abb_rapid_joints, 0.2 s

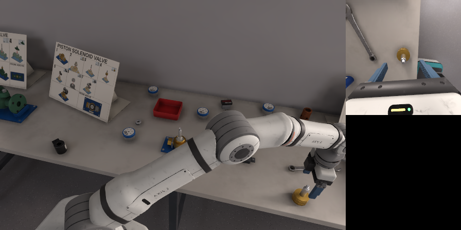R joints 49 55 58 0 67 -152, 518 -533 111, 0 0 -100, -98 -21 0, 89. Torso joints 537. Base. Camera -113 -298 849, 68 30 -67, 41 -91 1
MoveAbsJ [49.4,54.6,58.4,0.1,67.0,-151.7], vmax, fine, tool0;
g_MoveTo 89.2;
Set_torso [536.6];
Set_base [0.0,0.0,0.0];

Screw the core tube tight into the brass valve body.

MoveAbsJ [49.4,54.9,58.6,0.1,66.5,-151.7], vmax, fine, tool0;
Set_base [0.2,0.0,0.0];
